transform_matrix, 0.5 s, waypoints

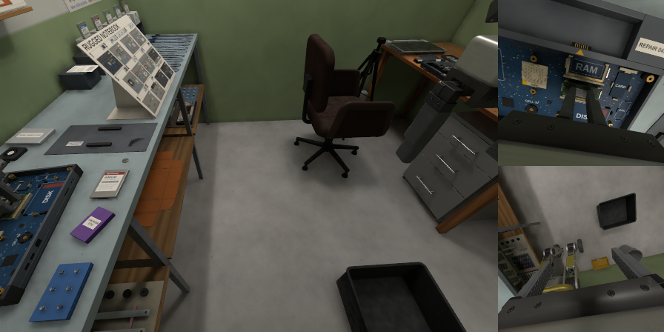R 305 -265 1140, 0 0 -100, 0 -100 0, 110. L 416 571 890, 0 0 -100, 99 16 0, 20. Base. Camera 120 -2 1314, 69 -2 -72, -3 -100 0
right matrix: 1.000 -0.002 0.002 0.305 -0.002 -1.000 0.000 -0.265 0.002 0.000 -1.000 1.140; gripper: 0.110
left matrix: -0.155 0.988 -0.003 0.416 0.988 0.155 0.000 0.571 0.001 -0.003 -1.000 0.890; gripper: 0.020
base: 0.000 0.000 0.000

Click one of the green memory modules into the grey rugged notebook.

left matrix: -0.155 0.988 -0.004 0.416 0.988 0.155 0.001 0.571 0.001 -0.003 -1.000 0.870
